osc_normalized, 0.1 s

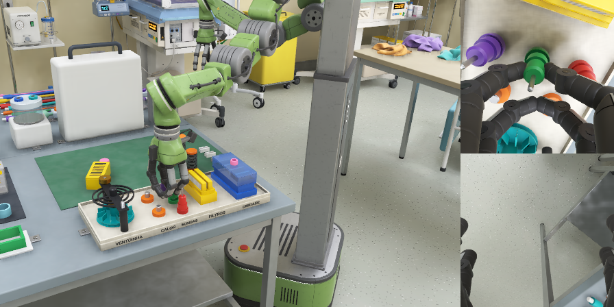R 443 -194 117, 0 0 -100, 1 100 0, 126, tips 18 -74 147, 18 74 147, -18 74 147, -18 -74 147. L 171 740 56, 2 -2 -100, -91 42 -3, 11, tips 18 11 145, 18 -16 146, -18 -5 143, -18 5 143. Base. Camera -294 1670 650, 28 -86 -43, -94 -33 3

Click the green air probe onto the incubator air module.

[-0.001, -0.003, 0.000, 0.000, 0.000, 0.000, -1.00, 0.000, 0.000, 0.000, 0.000, 0.000, 0.000, 0.000, 0.000, 0.000, 0.000, 0.000, 0.000, -0.003, -0.001, -0.010, 0.000, 0.000, 0.000, 1.00, 0.000, 0.000, 0.000, 0.000, 0.000, 0.000, 0.000, 0.000, 0.000, 0.000, 0.000, 0.000, 0.000, 0.000, 0.000]
